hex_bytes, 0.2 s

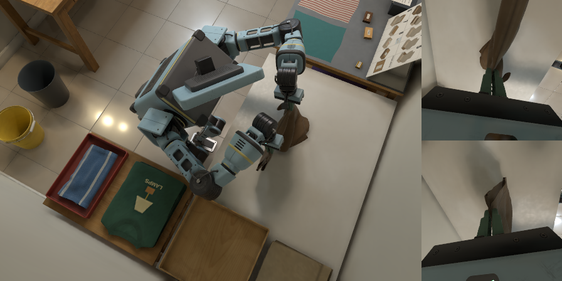R 200 1290 472, 21 97 -11, -86 24 44, 5. L 296 1281 665, 22 97 -13, -86 25 45, 4. Base. Camera 1543, -4 93 37, 100 4 0

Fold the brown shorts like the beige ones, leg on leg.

7B17116EB87B7FC7FDFFF7B67076D58797F8801FFF800800800
